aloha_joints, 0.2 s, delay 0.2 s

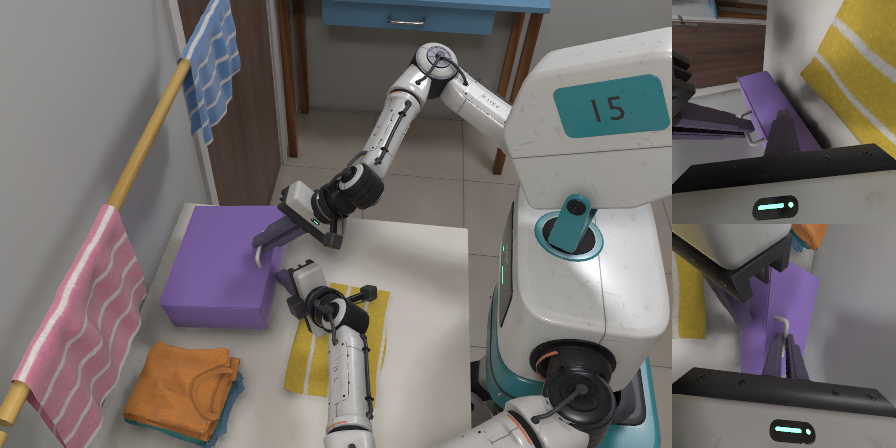R joints 113 25 -107 107 60 -69 -3, 590 -60 130, 73 6 -68, 68 5 73, 7. L joints 84 37 -93 115 37 -40 -35, 546 -35 65, 60 -62 -50, -35 36 -86, 0. Torso joints 207. Base. Camera 291 681 1054, 14 -66 -74, -98 -20 0
[1.458, 0.651, -1.626, 1.998, 0.642, -0.691, -0.607, 0.00, 1.981, 0.445, -1.862, 1.875, 1.053, -1.210, -0.052, 0.06, 0.207, 0.000, 0.000, 0.000]

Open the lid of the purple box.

[1.439, 0.650, -1.627, 1.989, 0.618, -0.686, -0.601, 0.00, 1.984, 0.446, -1.860, 1.882, 1.054, -1.214, -0.053, 0.05, 0.207, 0.000, 0.000, 0.000]
